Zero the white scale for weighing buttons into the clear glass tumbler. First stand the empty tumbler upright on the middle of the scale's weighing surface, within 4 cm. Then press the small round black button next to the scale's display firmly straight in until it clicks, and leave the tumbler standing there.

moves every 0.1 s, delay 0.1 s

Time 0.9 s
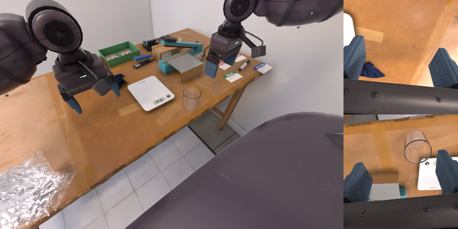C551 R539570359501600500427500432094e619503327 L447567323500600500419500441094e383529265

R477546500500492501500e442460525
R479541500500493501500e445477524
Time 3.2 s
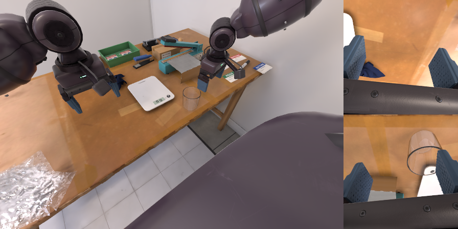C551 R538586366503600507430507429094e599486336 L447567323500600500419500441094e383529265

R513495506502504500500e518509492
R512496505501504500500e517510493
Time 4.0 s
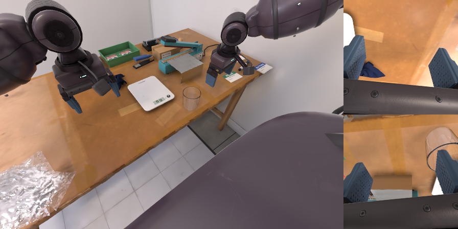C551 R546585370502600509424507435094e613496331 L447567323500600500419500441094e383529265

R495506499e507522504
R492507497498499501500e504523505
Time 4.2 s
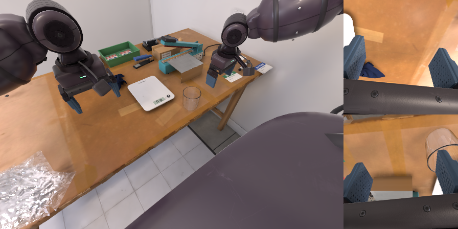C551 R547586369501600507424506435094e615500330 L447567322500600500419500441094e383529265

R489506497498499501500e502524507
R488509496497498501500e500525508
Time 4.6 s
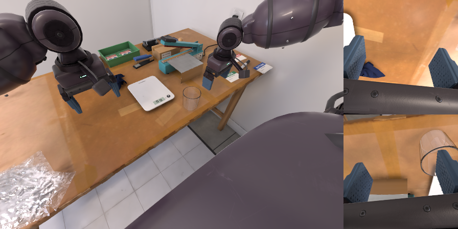C551 R543589368500600504425503434094e616510333 L447567323500600500419500441094e383529265

R485506496499497500500e494519508
R483506496499496500500e493517509
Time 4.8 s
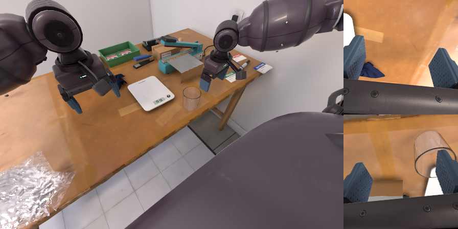C551 R540590367499600503427502432094e615514334 L447567323500600500419500441094e383529265

R483504496499496500500e493514509
R484502496499496500500e492512509
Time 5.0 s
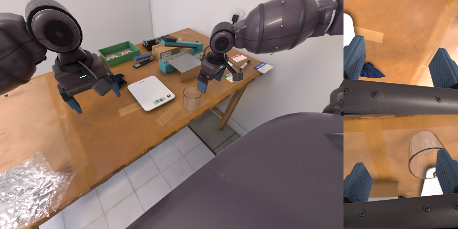C551 R537591366499600502428501430094e614517336 L447567322500600500419500441094e384529265

R485504496498496500500e491513509
R485503498499496500500e491510508
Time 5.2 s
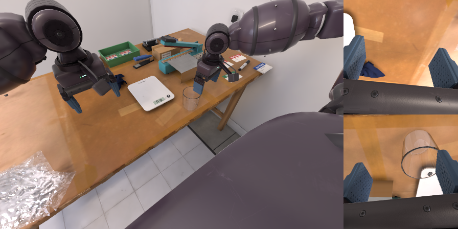C551 R533592366499600501431501428094e612520339 L447567323500600500419500441094e383529266

R487502496499496500500e492509507
R490500496500497500500e492506506
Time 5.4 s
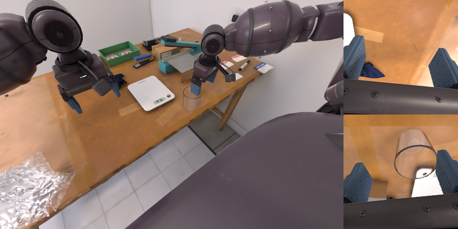C551 R530592365499600500433500426094e610522340 L447567322500600500419500441094e384529265

R491502497500497499500e493506506
R492501499
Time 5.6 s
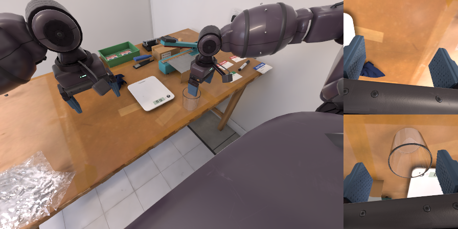C551 R528593365500600500435500424094e608524342 L447567323500600500419500441094e383529266

R494500499500499500500
R497499498500499500500
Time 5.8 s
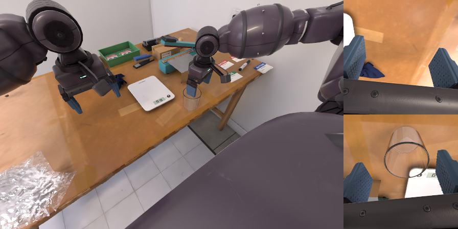C551 R526593364500600500436500423094e608525342 L447567322500600500419500441094e384529265

hold
hold
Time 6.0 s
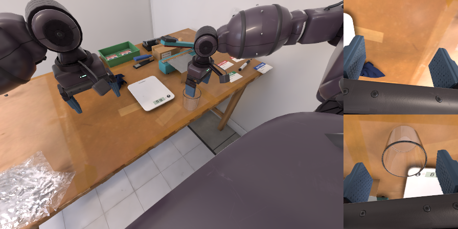C551 R525593364500600500436500423094e607526343 L447567323500600500419500441094e383529266

hold
hold
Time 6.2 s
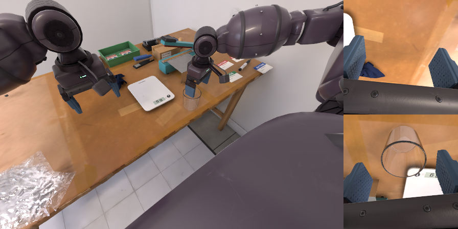C551 R525593364500600500437500423094e607526343 L447567322500600500419500441094e383529265

R497507502
R495516504
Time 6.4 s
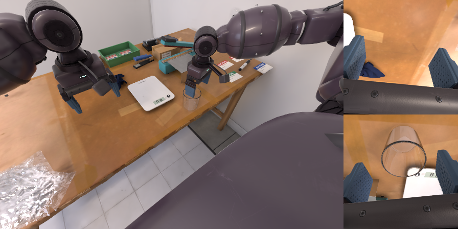C551 R525593364500600500437500423094e607526343 L447567323500600500419500441094e383529265

R493525505
R493529505
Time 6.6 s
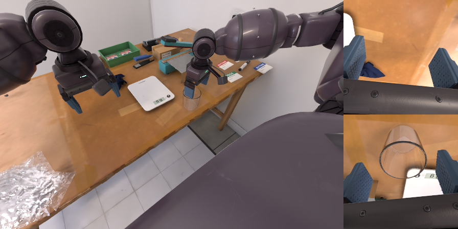C551 R524596364500600500436500423094e606529344 L447567323500600500419500441094e383529265

R495529504
R497526502500500501500
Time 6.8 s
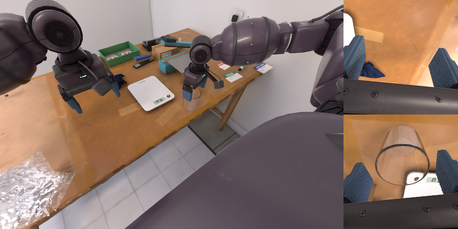C551 R523601365500600500436500423094e604534344 L447567322500600500419500441094e383529265

R499520501
R499513500
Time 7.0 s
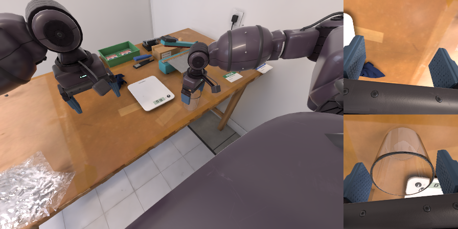C551 R522607366500600500436500423094e603537345 L447567322500600500419500441094e383529265

R499506501500500500500
hold
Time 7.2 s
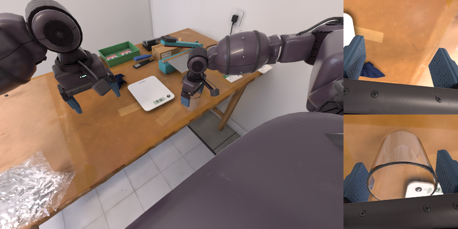C551 R522610366499600500436500423094e603539345 L447567322500600500419500441094e383529265

R500500500
hold
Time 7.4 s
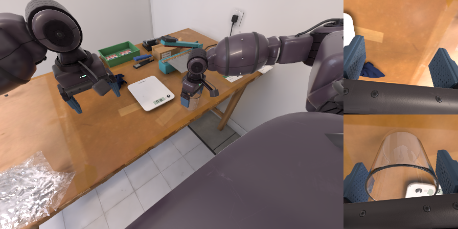C551 R522610366500600500437500423094e602540345 L447567322500600500419500441094e383529265

R500500500500500500469
R500500500
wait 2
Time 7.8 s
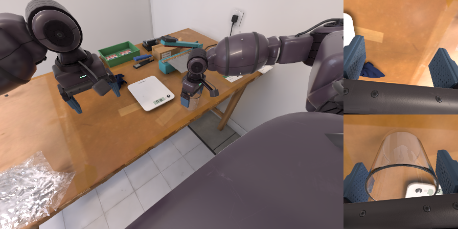C551 R522611366500600500436500423093e602540345 L447567323500600500419500441094e383529265

hold
hold
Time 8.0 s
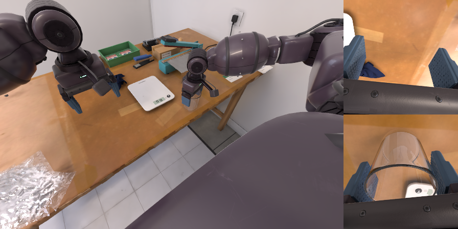C551 R522610366500600500437500423079e603540345 L447567322500600500419500441094e383529265

R500499500
R500492500
R499483501500499500500
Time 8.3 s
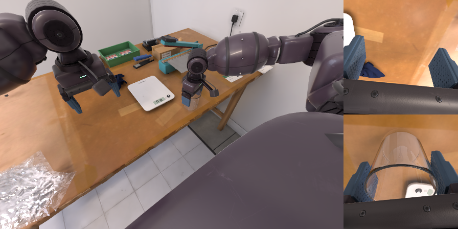C551 R522610366500600500437500423079e603540345 L447567322500600500419500441094e383529265

R495472503500497500500
R489467505500496500500
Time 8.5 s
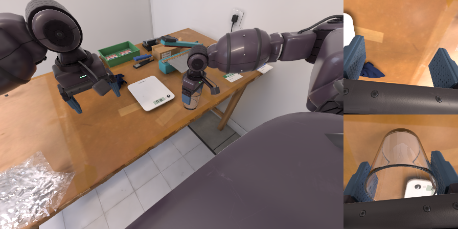C551 R522606366500600500437500422079e603538345 L447567322500600500419500441094e383529265

R477468511500496500500e483496511
R465474517500496500500e471507517
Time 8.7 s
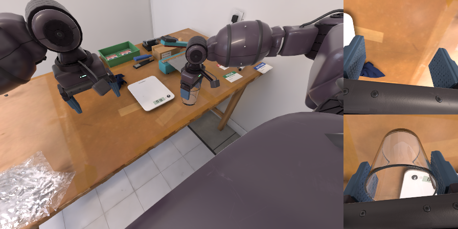C551 R519599368500600500440500420079e602536346 L447567323500600500419500441094e383529265

R456485521500495500500
R454495522500495500500
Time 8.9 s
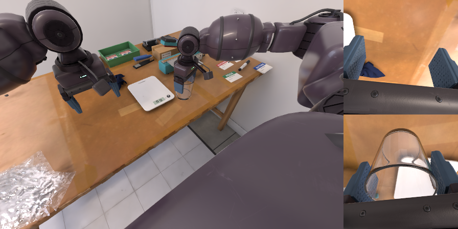C551 R511595372500600500442500418079e596537349 L447567323500600500419500441094e383529265

R452498523501495500500
R452498523501495500500
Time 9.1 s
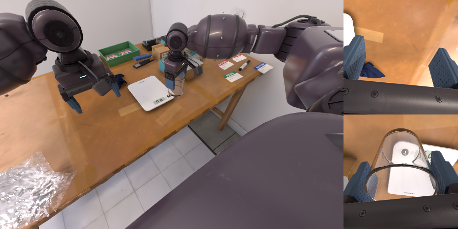C551 R502594376500600499445499416079e588541353 L447567322500600500419500441094e384529265

R452499523500495500500
R453500523500496500500
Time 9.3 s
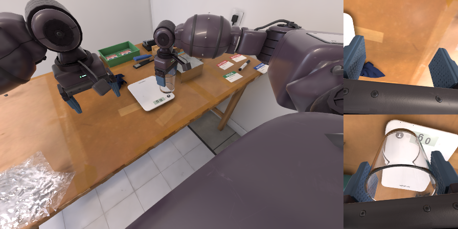C551 R492594381500600500448500414079e578545356 L447567322500600500419500441094e383529265

R455504522501496500500
R458508520501496500500
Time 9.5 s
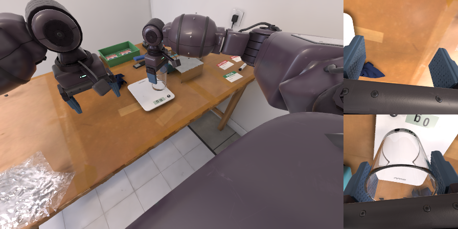C551 R482594385500600499451500413079e567548358 L447567322500600500419500441094e383529265

R468516515501496500500
R479520510501497501500
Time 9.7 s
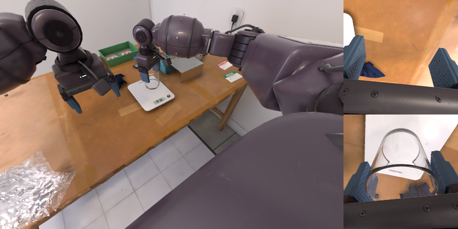C551 R474596390501600500453500411079e557549359 L447567322500600500419500441094e383529265

R490519505500498501500
R497514503500499500500
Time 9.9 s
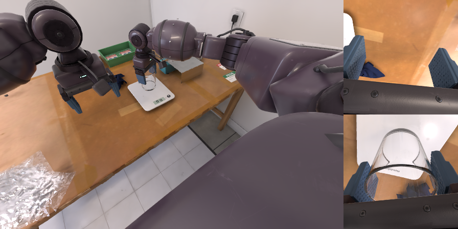C551 R471601391500600500455500411079e552551359 L447567322500600500419500441094e383529265

R499508501500499500500
hold
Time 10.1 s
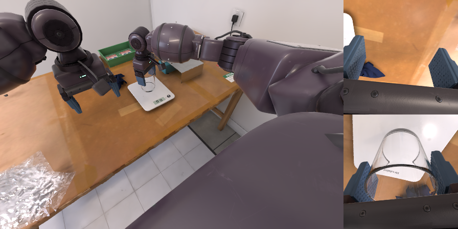C551 R470603391500600500456500410079e550553359 L447567322500600500419500441094e383529265

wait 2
R501500500
R501503500
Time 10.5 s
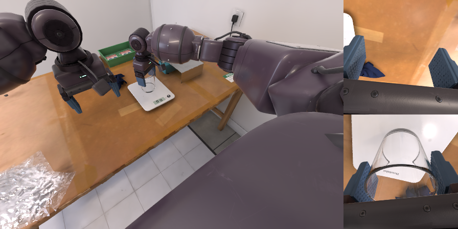C551 R470604392500600500456500410079e550553358 L447567322500600500419500441094e383529265

R500505500
R500506500
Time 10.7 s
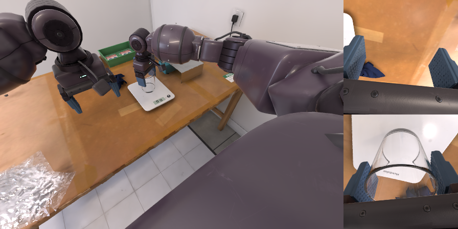C551 R470604392500600500456500410079e550554358 L447567322500600500419500441094e383529265

R500505500
R500505499
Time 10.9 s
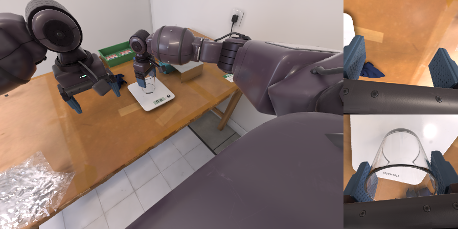C551 R470606392500600500456500410079e550554358 L447567322500600500419500441094e383529265

R500499500
hold
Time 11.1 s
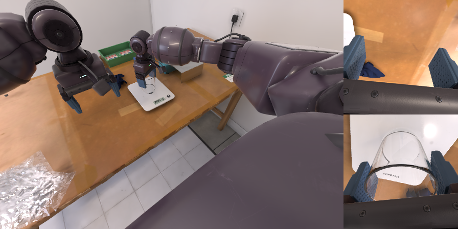C551 R470606392500600500456500410079e550554358 L447567322500600500419500441094e383529265

R500499500
hold
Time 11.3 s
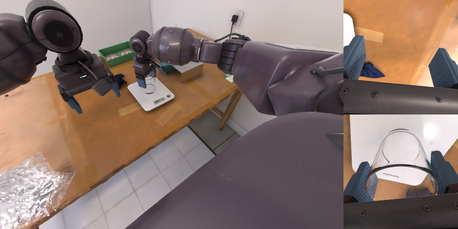C551 R470606392500600500456500410079e550554358 L447567322500600500419500441094e383529265

hold
hold
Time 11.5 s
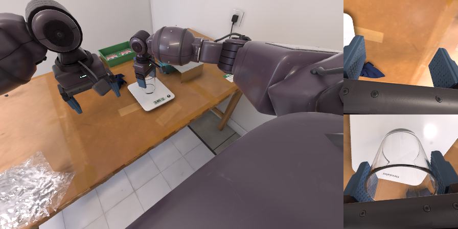C551 R470606392500600500456500410079e550554358 L447567322500600500419500441094e383529265

R500500500500500500515
hold
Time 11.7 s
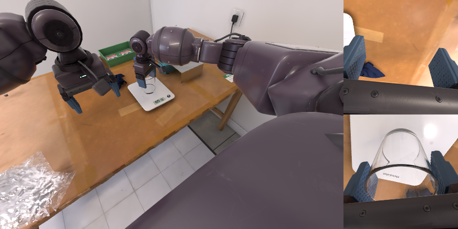C551 R470606392500600500456500410079e550554358 L447567322500600500419500441094e383529265

hold
hold
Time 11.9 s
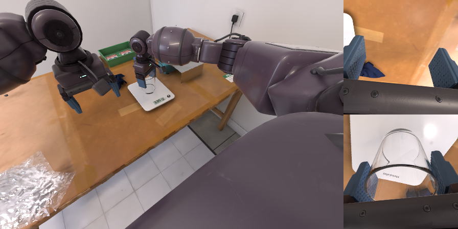C551 R470606392500600500456500410079e550554358 L447567322500600500419500441094e383529265

hold
hold
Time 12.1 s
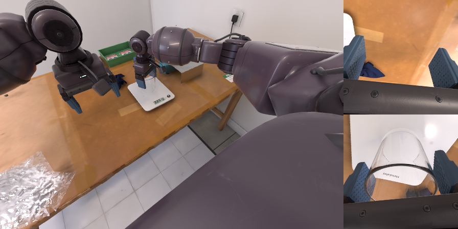C551 R470606392500600500456500410094e550554358 L447567322500600500419500441094e383529265

R501500499
R506499496
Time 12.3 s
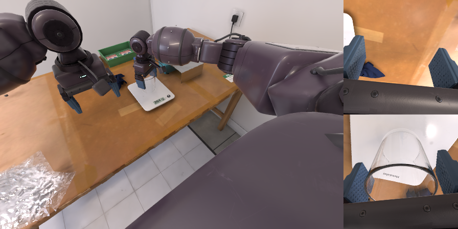C551 R470606392500600500456500410094e550554358 L447567322500600500419500441094e383529265

R514498493
R524497489
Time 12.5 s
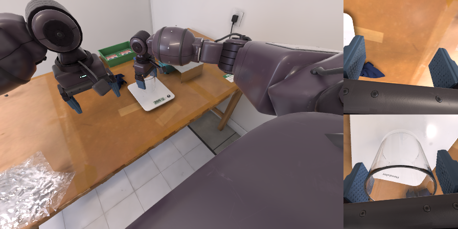C551 R471606391500600500456500410094e551554358 L447567322500600500419500441094e384529265

R531498486
R536503484
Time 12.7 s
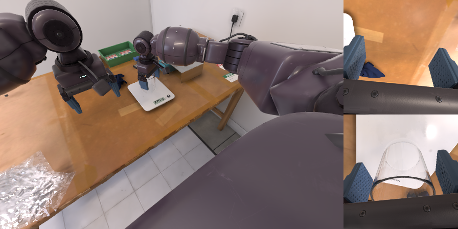C551 R475605389500600500456500410094e556554358 L447567322500600500419500441094e383529265

R536507483
R533512484
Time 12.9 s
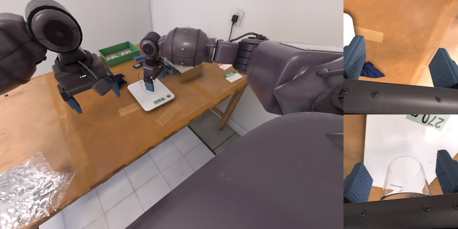C551 R482606386500600500456500410094e564554357 L447567322500600500419500441094e383529265

R529514486500500500500
R522513490
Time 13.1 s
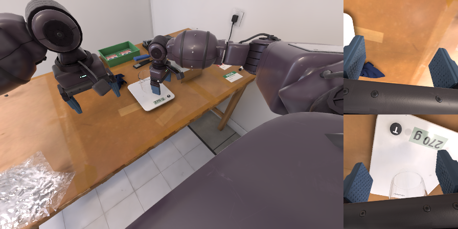C551 R489608382500600500456500410094e571554355 L447567322500600500419500441094e383529265

R515509493
R507505497
